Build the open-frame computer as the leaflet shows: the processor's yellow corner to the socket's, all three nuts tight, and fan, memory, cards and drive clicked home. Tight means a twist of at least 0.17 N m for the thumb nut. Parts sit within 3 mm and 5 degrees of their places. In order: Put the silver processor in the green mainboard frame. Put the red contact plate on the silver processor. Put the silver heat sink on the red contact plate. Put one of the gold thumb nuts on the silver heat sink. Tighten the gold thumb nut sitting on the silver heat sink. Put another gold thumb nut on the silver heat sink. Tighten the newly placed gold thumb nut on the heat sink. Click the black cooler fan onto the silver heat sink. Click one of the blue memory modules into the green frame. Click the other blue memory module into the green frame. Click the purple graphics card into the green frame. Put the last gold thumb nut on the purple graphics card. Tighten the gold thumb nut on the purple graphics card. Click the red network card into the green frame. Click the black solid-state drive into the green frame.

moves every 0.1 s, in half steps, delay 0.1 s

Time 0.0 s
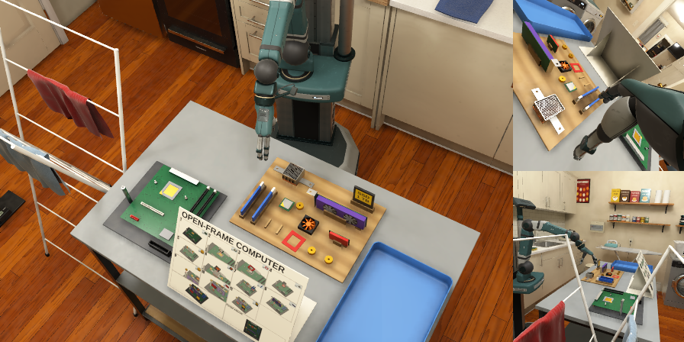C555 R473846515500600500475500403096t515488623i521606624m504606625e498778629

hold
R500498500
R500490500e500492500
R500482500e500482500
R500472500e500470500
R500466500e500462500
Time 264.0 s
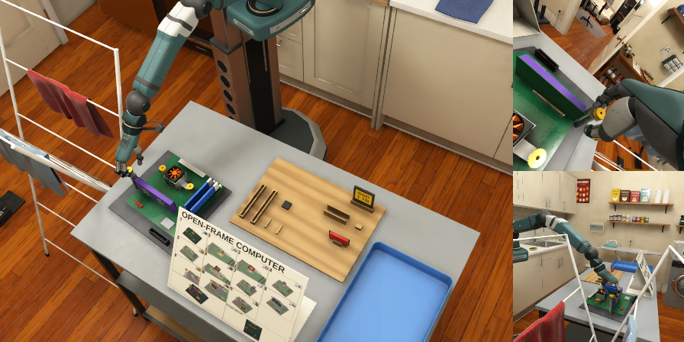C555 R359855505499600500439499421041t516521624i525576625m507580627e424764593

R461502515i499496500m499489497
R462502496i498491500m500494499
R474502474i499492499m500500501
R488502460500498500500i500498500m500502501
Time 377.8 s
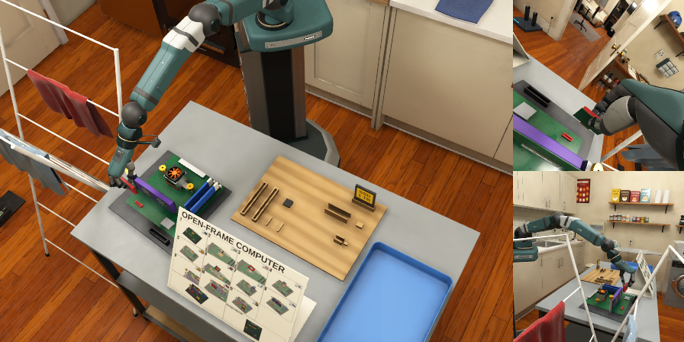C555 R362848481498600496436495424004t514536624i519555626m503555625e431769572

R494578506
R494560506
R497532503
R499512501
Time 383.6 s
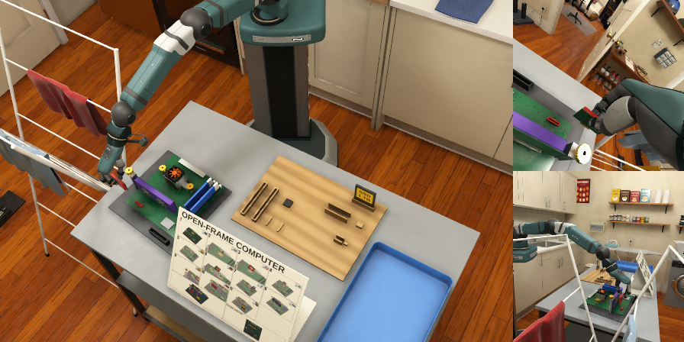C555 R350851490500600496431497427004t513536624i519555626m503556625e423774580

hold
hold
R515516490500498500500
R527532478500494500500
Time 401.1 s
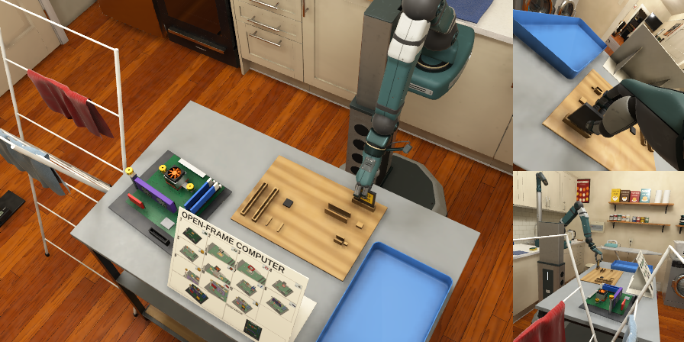C555 R549862474501600499443500418016t515531625i521562626m504563626e580727528

Rt500505500i500494500m500495500
Rt500505500i500494500m500494500
Rt500505500i500494500m500494500
Rt500505500i500493500m500494500
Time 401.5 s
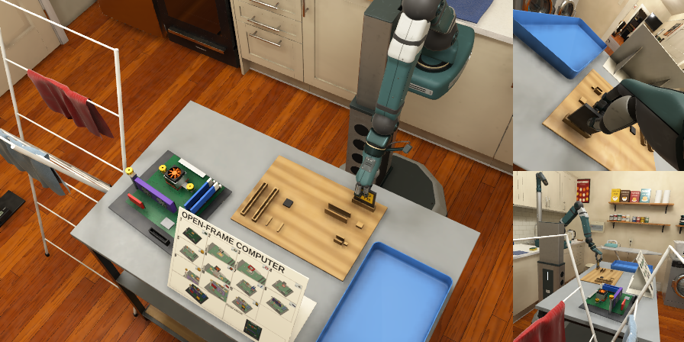C555 R549862474501600499443500418005t515536625i521556626m504557626e580727528

Rt500502499i500497499m500499499
Rt500508497i499495497m500498498
Rt501514495i499492496m500497498
Rt502517494i499490496m500496498
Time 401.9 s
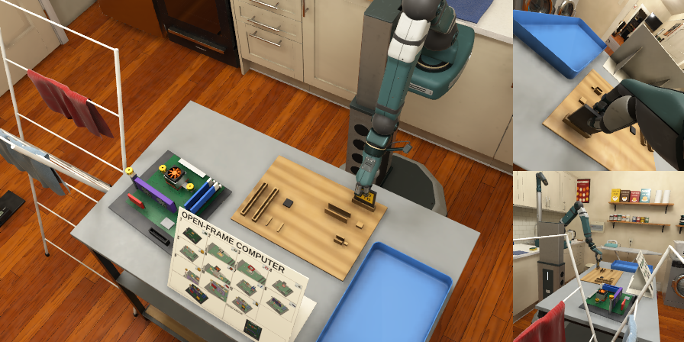C555 R549862474501600499443500418003t515537625i521554626m504555625e580727528

R500500500
Rm500495498
hold
hold
R500482500
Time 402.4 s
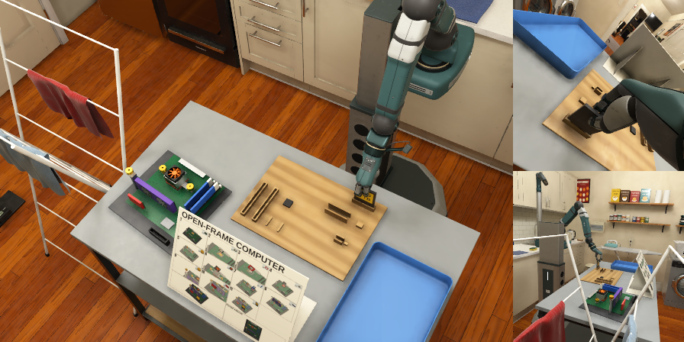C555 R549862474501600499443500418002t515538624i521554626m504555625e580727527

R502464500
R506454498
R516456492500496500500
R542466477500488500500
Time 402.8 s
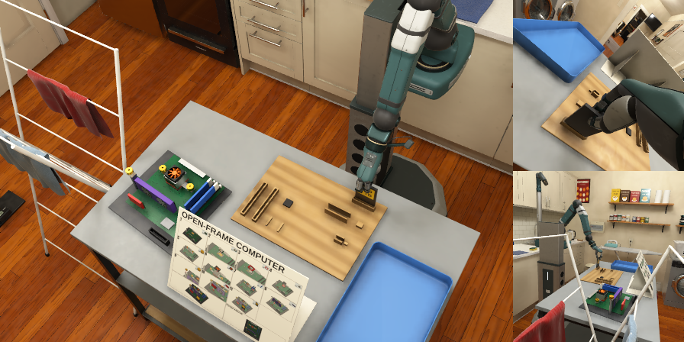C555 R551853473501600499445499417002t515538624i521555626m504555625e584722533

R567476463500480500500
R587480457500476500500
R597480454500474500500
R605480458500474498500
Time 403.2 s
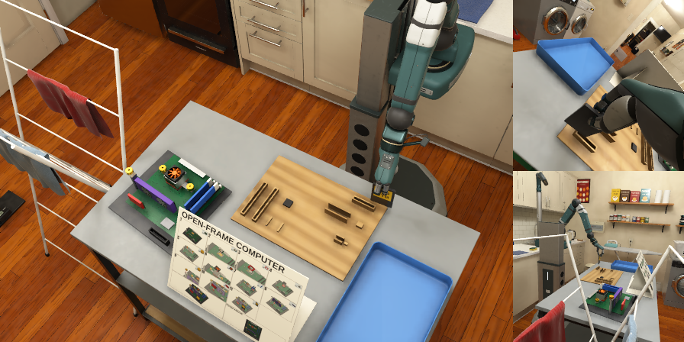C555 R565849466501600499457499410002t515538624i521555626m504555625e592720533

R609480462500472498500
R611478468500472500500
R614478472500472500500
R616478478500472498500
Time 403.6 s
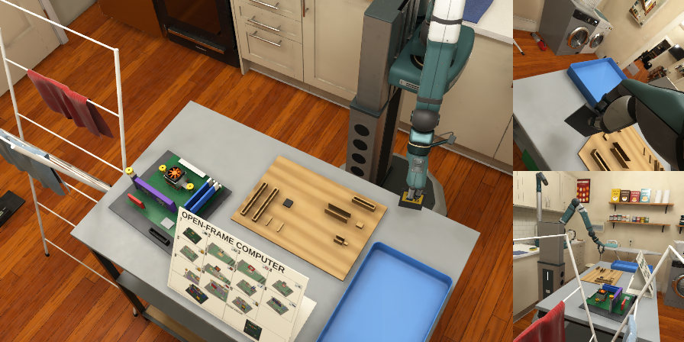C555 R590844459501600500478500402002t515538624i521555626m504555625e600718534

R616480484498474498500
R616480490498472498500
R618480496500472500500
R618478500500472498500t501515495i499489496
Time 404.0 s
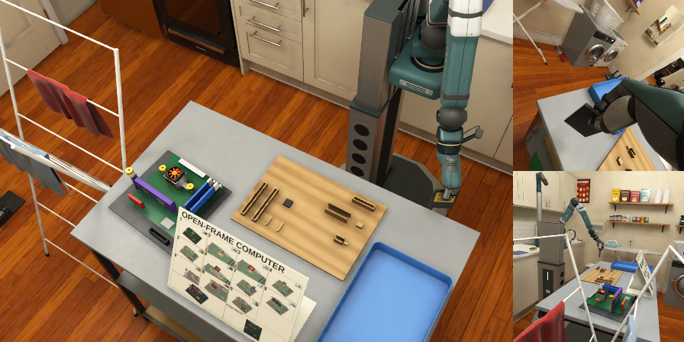C555 R609841457501600499495499400002t515538624i521555626m504555625e608716536

R618478506500472498500
R616478512500472498500
R616478518500472498500
R612480524500474498500
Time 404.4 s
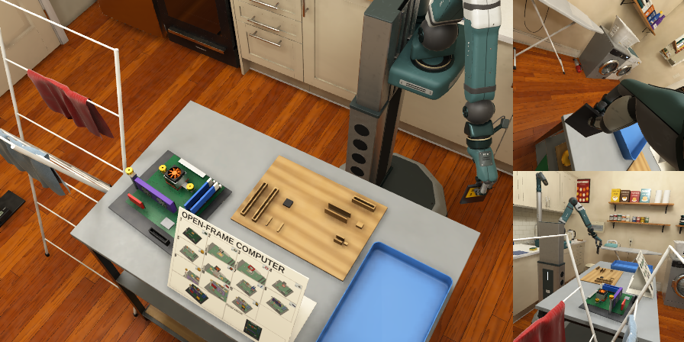C555 R631837459501600500514499401002t515538624i520554626m504555625e615714540

R608480526500474498500
R590484526500478498500
R570486523500482498500
R542492515
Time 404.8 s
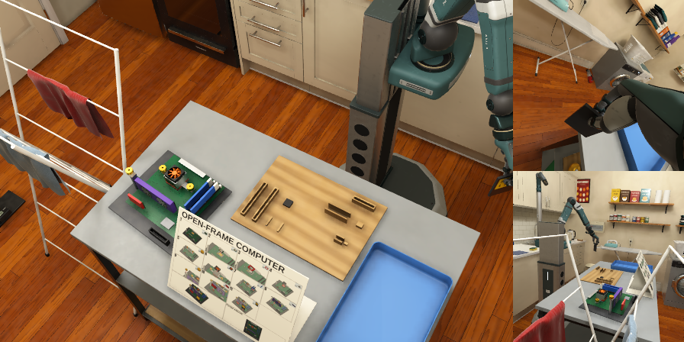C555 R649833464501600500529499404002t515538624i520554626m504555625e619713544

hold
hold
hold
R502500500
B496500500
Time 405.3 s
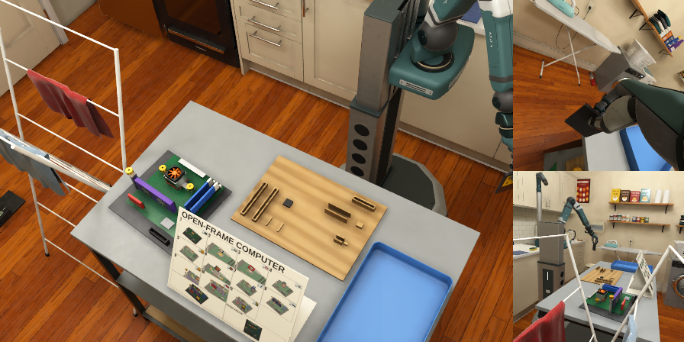C555 R651833465502600500531499405002t515538624i520554626m504555625e619713545

B488500500
B478500500
B469500500
B461500500
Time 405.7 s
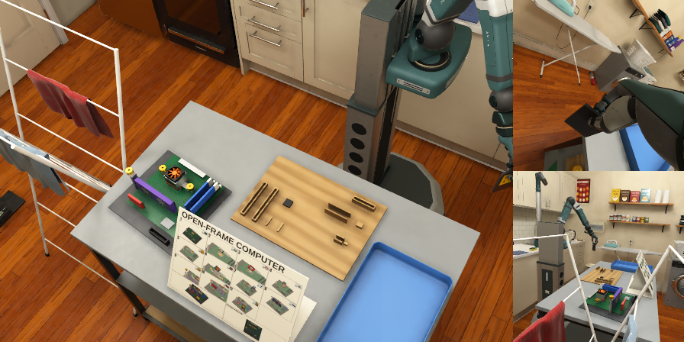C555 R647833468502600500531499405002t515538624i520554626m504555625e613713549

B453500500
B446500500
B440500501
B436500501
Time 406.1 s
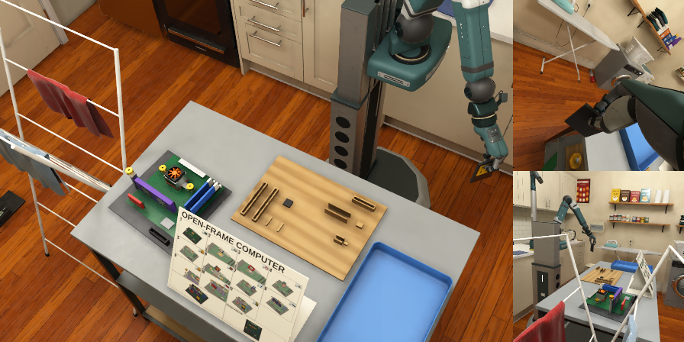C555 R627833481502600500531499405002t515538624i520554626m504555625e595713561

B431500500
B428500500
B426500500
B425500501
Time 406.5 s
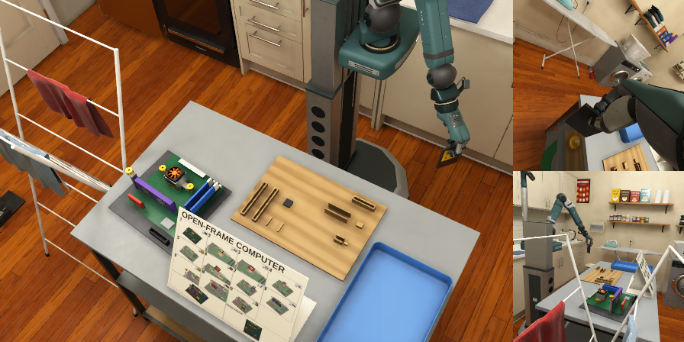C555 R606833494502600500531499405002t515538624i520554626m504555625e571713576

B425500500
B426500500
B430500500
B434500501
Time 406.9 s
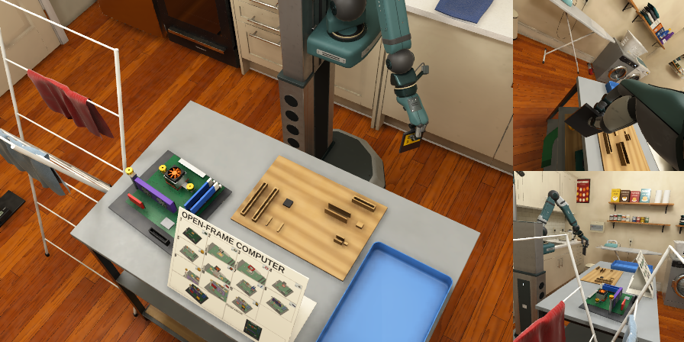C555 R577833513502600500531499405002t515538624i520554626m504555625e545713593

B439500501
B444500500
B450500500
B458500500
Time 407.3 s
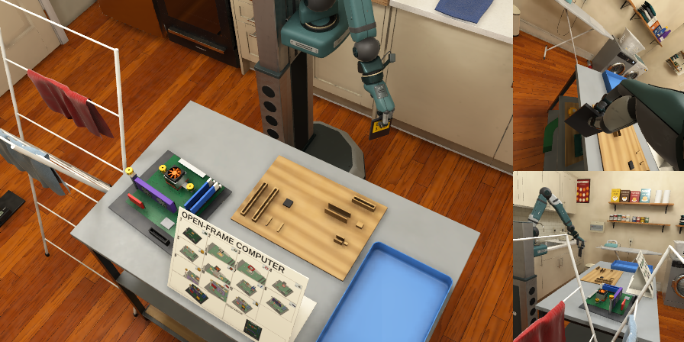C555 R560833524502600500531499405002t515538624i520554626m504555625e526713605

B467500500
B476500500
B484500500
hold
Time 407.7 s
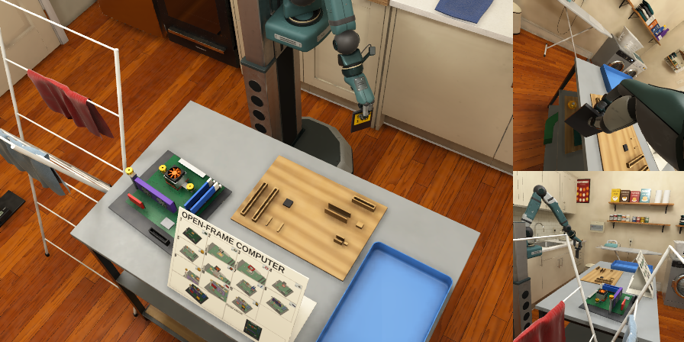C555 R549833531502600500531499405002t515538624i520554626m504555625e517713611

B499500496
B503500489
B503500480
B504500472
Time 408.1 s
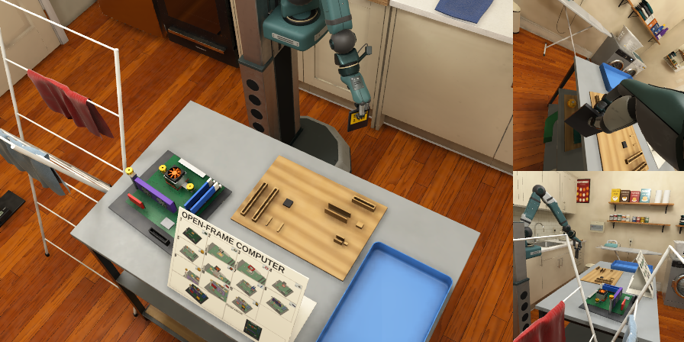C555 R546833530502600500528499404002t515538624i520554626m504555625e516713611

R498500500 B505500463
B506500456
R500500498 B507500448
B508499442
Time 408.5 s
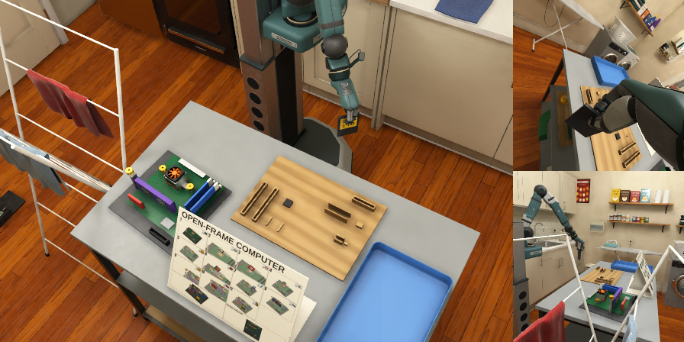C555 R533833523502600500517499401002t515538624i520554626m504555625e513713607

B509499436
B510499431
R498500500 B511499426
B512499421
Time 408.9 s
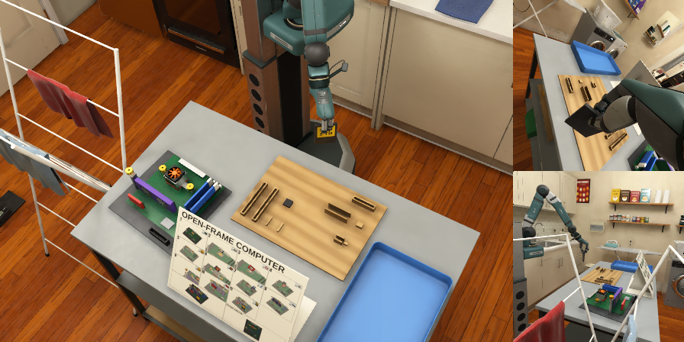C555 R515833516502600499500499400002t515538624i520554626m504555625e508713601

B512499418
R499500498 B512499415
B512499413
B512499411
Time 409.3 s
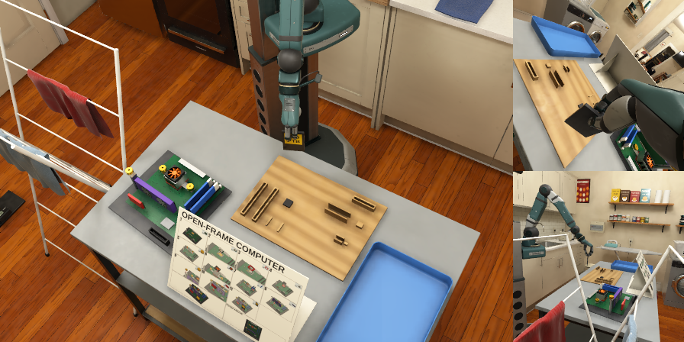C555 R483833512501600499473499404002t515538624i520554626m504555625e500713596

Rt500514495 B512499411
B513499412
B513499413
B512499415
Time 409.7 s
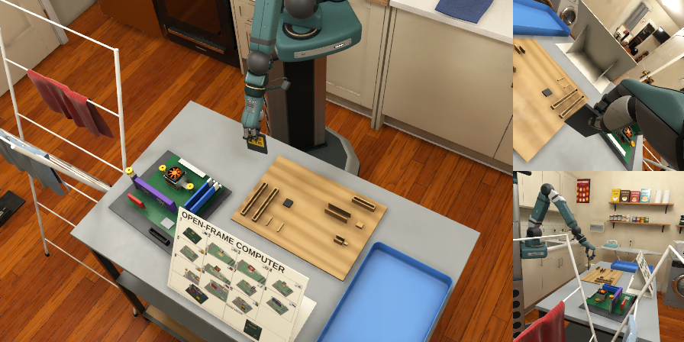C555 R454833515501600498450499413002t514538624i520554626m503555625e491713593

B511499418
B511499422
B511499426
R500500500 B510499431
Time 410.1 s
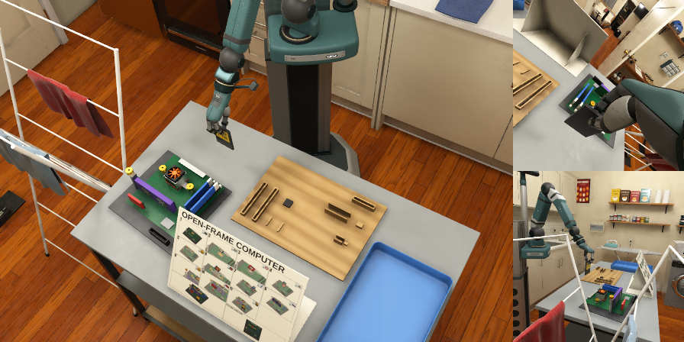C555 R429833525501600498432499427002t514538624i520554626m503555625e483713592

B509499436
B508499443
B507499450
B506499457
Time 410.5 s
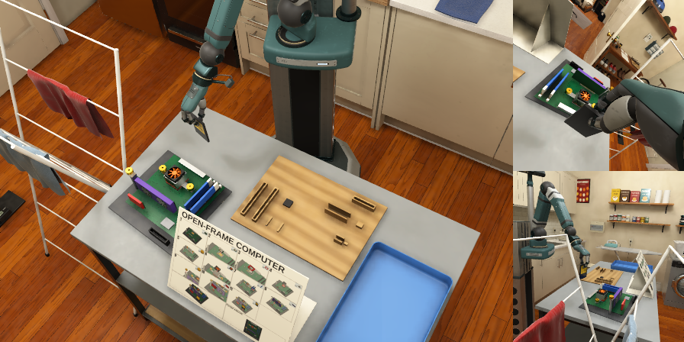C555 R413833534500600498422499438002t514538624i520554626m503555625e476713592

R500500500 B505499465
B504499472
B502499481
R502498499 B501499489
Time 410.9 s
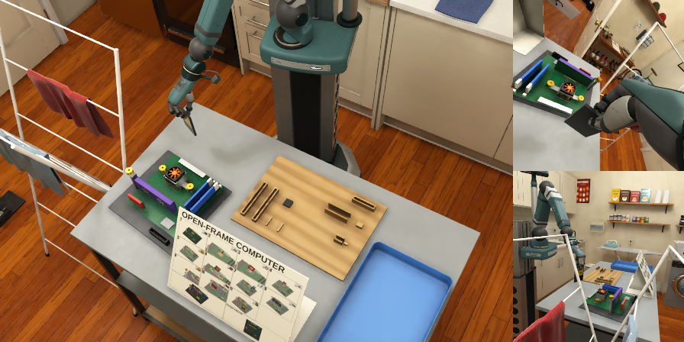C555 R405833541500600498416499446002t514538624i520554626m503555625e473713593

hold
hold
hold
R486492474500496500500 B500500500
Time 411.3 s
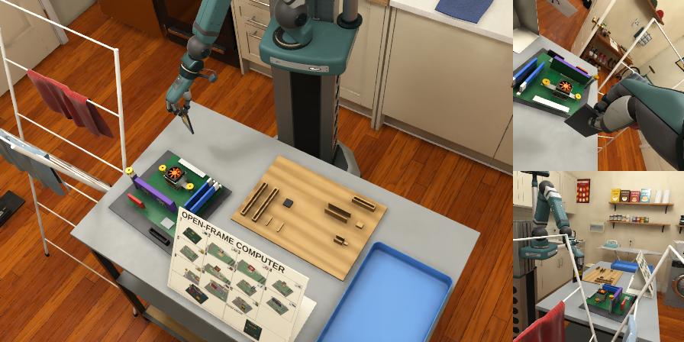C555 R404833542500600498415499447002t514538624i520554626m503555625e473713593

R470482445500494500500
R460474420500490500500
R458472410500490500500
R459470404498488501500
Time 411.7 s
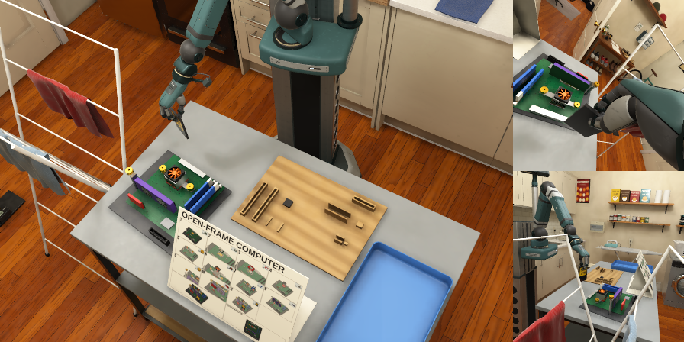C555 R397828528501600498419500442002t514538624i520554626m503555625e469716588

R462470400498490501500
R467474397498490501500
R469480396500488502500
R472496395500488502500
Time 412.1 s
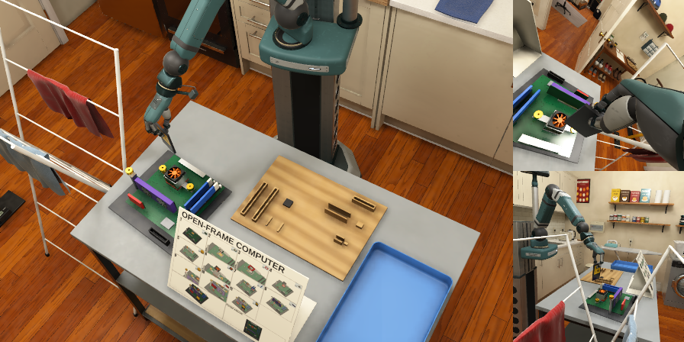C555 R390824510500600498423499436002t514538624i520554626m503555625e463721579

R476514395498490501500
R481534399498490500500
R484548404498490501500
R488556406498492501500
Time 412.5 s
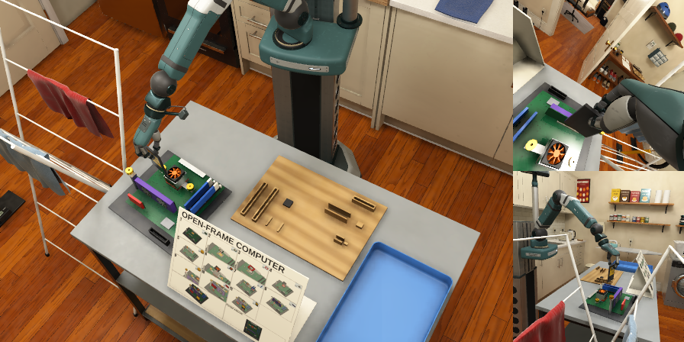C555 R385827490501600498428499431002t514538624i520554626m503555625e456733566

R489560409498492501500
R491560409498492501500t502514495
R493560408498490501500
R497560409500492502500
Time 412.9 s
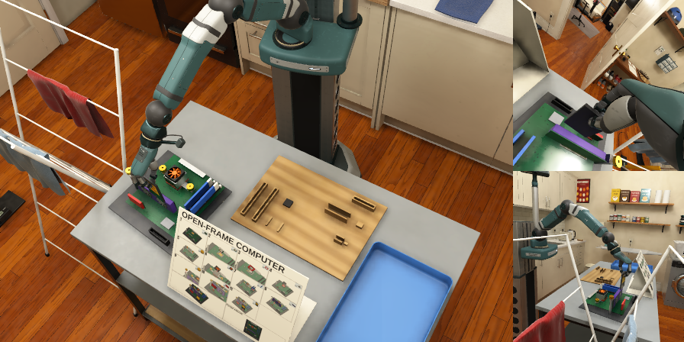C555 R382841468500600497433498426002t515538624i520554626m503555625e450749554

R498556413498492501500
R499546426498494501500
R501534443498496501500
R502520467
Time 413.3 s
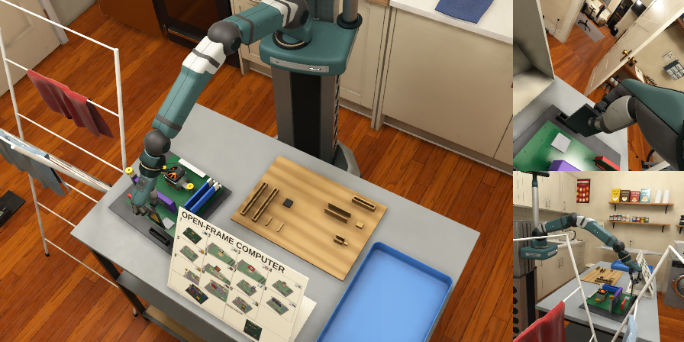C555 R382850453500600497437498423002t515538624i520554626m503555625e448767545

R501508488500498500500
hold
hold
R499504504495502503500
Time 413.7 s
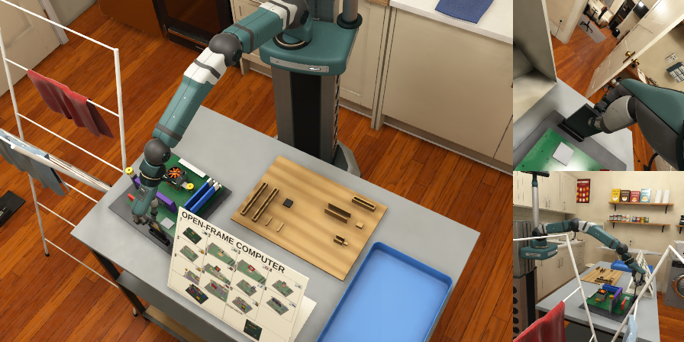C555 R382852452500600497437498422002t515538624i520554626m503555625e448770544

R501510506493502504500
R501514506
R500516502
R498518500
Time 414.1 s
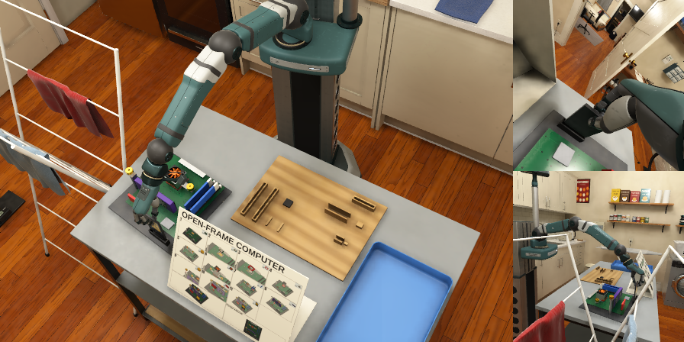C555 R382853452498600494437494423002t515538624i520554626m503555625e448769545

R500518500
R500516500
R500516500
R500516500
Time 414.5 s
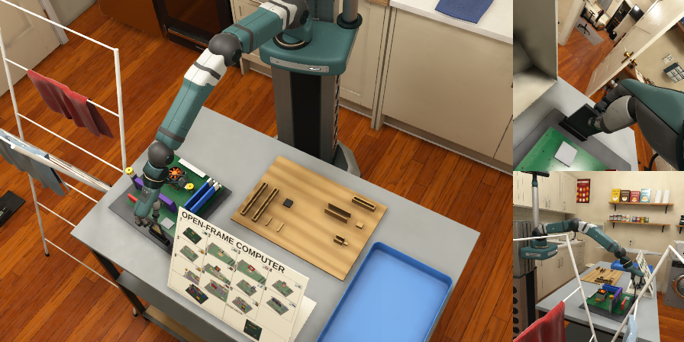C555 R382857452498600494437494423002t515538624i520554626m503555625e447771544

R500516500
hold
R500504500
hold
